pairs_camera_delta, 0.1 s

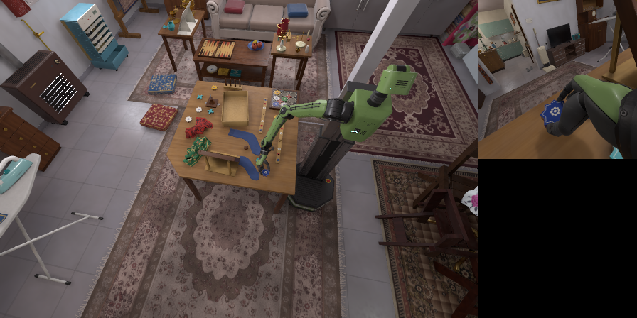R 208 101 1561, 41 87 28, -85 47 -23, 32, tips 15 15 124, 15 80 125, 7 44 67, -10 40 59. Base. Camera 1482, -3 -49 -87

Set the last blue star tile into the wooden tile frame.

position x=-21 y=-11 z=-43 rotation rx=-2.3 ry=-1.8 rz=-4.9 grip=-15 thumb thumb_x=+1 thumb_y=+18 thumb_z=-3 index index_x=+1 index_y=-18 index_z=-3 middle middle_x=+0 middle_y=+0 middle_z=-3 ring ring_x=+0 ring_y=+1 ring_z=-2 | base forward=+0 left=+0 turn_left=+0.0
